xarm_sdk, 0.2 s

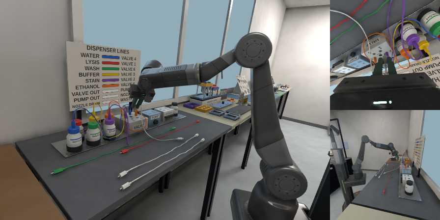R 680 -185 172, 44 -37 -82, 76 64 12, 14. Base. Camera 370 615 410, 19 -94 -28, -97 -22 9
arm.set_servo_cartesian([679.8, -184.8, 171.5, 171.9, 34.4, 125.6])
arm.set_gripper_position(104)
base.move(0.0, 0.0, 0.0)

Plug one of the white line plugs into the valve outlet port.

arm.set_servo_cartesian([684.7, -220.8, 151.1, 176.1, 40.6, 132.4])
arm.set_gripper_position(0)
base.move(0.0, -0.1, 0.0)
